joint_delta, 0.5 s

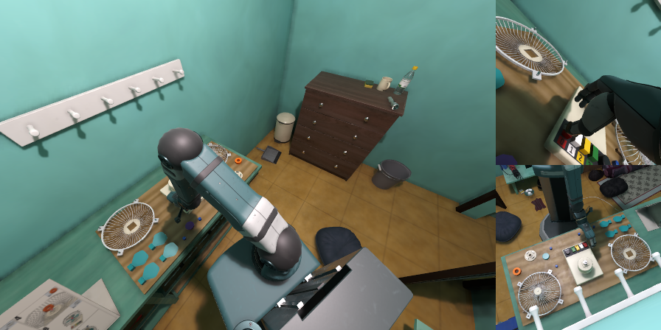R joints -24 48 122 -39 -2, 536 225 874, 19 6 -98, 89 42 20, 46, tips 15 18 124, 21 81 126, 4 76 125. Torso joints 718. Base. Camera 5 131 1666, 54 -35 -77, -54 -84 0

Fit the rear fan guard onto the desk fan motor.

R356571459347518473t500512500i500482500m500486500 B500500500
